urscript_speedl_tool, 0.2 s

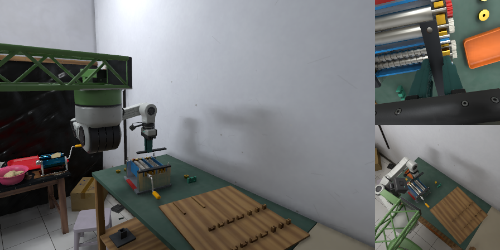R -204 407 1209, 0 100 1, -54 0 84, 21. Base. Camera 569, 1 21 98, 100 -4 0

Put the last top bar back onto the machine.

speedl(in_tool([0.177, 0.057, 0.011, 0.00, 0.00, 0.00]), a=5)
rq_move(255)
set_base([0.000, 0.000, 0.00])
